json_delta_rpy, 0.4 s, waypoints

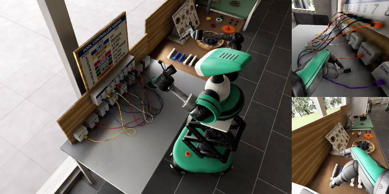R 494 -399 264, 70 1 -71, 1 -100 0, 96, tips 15 -12 123, 21 106 124, 4 106 125, -13 107 122, -28 104 102. L 566 44 60, 67 4 -74, 4 -100 -2, 0, tips 14 -41 124, 17 -53 126, 7 -44 68, -10 -41 60, -21 -40 55. Base. Camera -15 1013 1353, 32 -52 -79, -85 -53 0

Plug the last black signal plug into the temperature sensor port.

{"right": {"position": {"x": 0.2, "y": 0.0, "z": -0.2}, "thumb": {"thumb_x": -0.1, "thumb_y": 0.1, "thumb_z": 0.0}, "index": {"index_x": 0.0, "index_y": -0.1, "index_z": 0.0}, "middle": {"middle_x": 0.0, "middle_y": -0.1, "middle_z": 0.0}, "ring": {"ring_x": 0.0, "ring_y": -0.1, "ring_z": 0.0}, "little": {"little_x": 0.0, "little_y": -0.1, "little_z": 0.1}}, "left": {"position": {"x": 23.8, "y": 2.1, "z": -18.9}, "rotation": {"roll": -0.7, "pitch": 0.2, "yaw": -0.5}, "grip": 0.16, "thumb": {"thumb_x": 0.3, "thumb_y": 15.9, "thumb_z": 0.2}, "index": {"index_x": -2.0, "index_y": -15.3, "index_z": 0.0}, "middle": {"middle_x": 0.0, "middle_y": 0.0, "middle_z": 5.5}, "ring": {"ring_x": 0.0, "ring_y": 0.0, "ring_z": 3.7}, "little": {"little_x": -0.2, "little_y": 0.1, "little_z": 3.4}}}
